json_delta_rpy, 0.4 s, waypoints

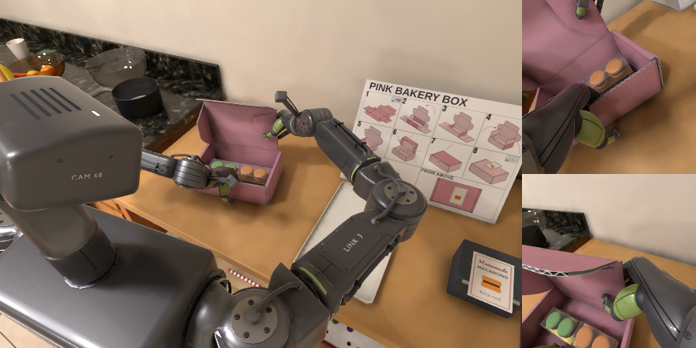R 612 14 146, -15 70 -69, 98 20 -1, 5, tips 16 41 120, 20 60 123, 4 61 123, -12 62 121, -28 66 110. L 451 64 17, 4 -11 -99, -100 -4 -4, 23, tips 15 -27 124, 21 -66 126, 4 -65 125, -13 -67 122, -28 -69 109. Base. Camera -79 -308 714, 64 33 -69, 40 -92 -7

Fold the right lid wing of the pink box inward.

{"right": {"position": {"x": 5.5, "y": 2.4, "z": 2.0}, "rotation": {"roll": -0.4, "pitch": -0.2, "yaw": -0.1}, "grip": 0.00, "thumb": {"thumb_x": 0.3, "thumb_y": 8.3, "thumb_z": -1.8}, "index": {"index_x": 0.3, "index_y": -11.7, "index_z": -3.0}, "middle": {"middle_x": -0.1, "middle_y": -5.3, "middle_z": 0.1}, "ring": {"ring_x": 0.0, "ring_y": -1.5, "ring_z": 0.1}, "little": {"little_x": -0.1, "little_y": -7.3, "little_z": 0.0}}, "left": {"position": {"x": -1.3, "y": 1.2, "z": -11.1}, "rotation": {"roll": -0.2, "pitch": 1.3, "yaw": -0.1}, "grip": 0.33, "thumb": {"thumb_x": 0.6, "thumb_y": -0.1, "thumb_z": 0.0}, "index": {"index_x": 0.0, "index_y": -0.3, "index_z": 0.0}, "middle": {"middle_x": 0.0, "middle_y": -17.1, "middle_z": 5.9}, "ring": {"ring_x": -0.1, "ring_y": 0.4, "ring_z": -0.6}, "little": {"little_x": -0.1, "little_y": -0.4, "little_z": 0.0}}, "base": {"forward": 0.0, "left": 0.1, "turn_left": 0.0}}
